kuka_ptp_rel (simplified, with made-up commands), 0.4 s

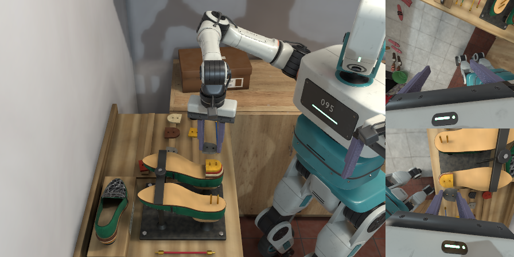R joints 117 31 -99 94 -67 94 13, 453 -127 1062, 0 0 -100, 75 -66 0, 42. L joints -5 133 39 102 -40 104 -144, 322 300 1219, 0 0 -100, 0 -100 0, 128. Torso joints 346. Camera 908 566 1857, -37 -65 -66, -87 49 0

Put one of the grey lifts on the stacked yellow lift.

R: PTP_REL {A1 -2.15, A2 -5.57, A3 1.33, A4 -4.19, A5 -1.11, A6 -0.57, A7 -7.69}
R: GRIP(33.3)
L: PTP_REL {A1 0.06, A2 0.06, A3 0.05, A4 0.07, A5 0.07, A6 -0.01, A7 0.10}
